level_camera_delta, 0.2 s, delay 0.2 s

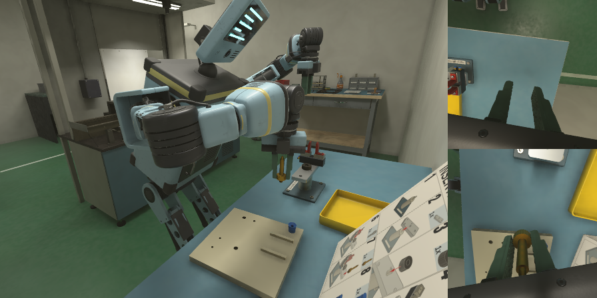R 150 294 582, -1 100 0, 97 1 -24, 25. L 348 119 1002, 0 100 1, 68 -1 74, 28. Base. Camera 434, -1 34 94, 100 4 0

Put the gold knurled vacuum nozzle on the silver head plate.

R529490531500414499495 L500501500 B500500500
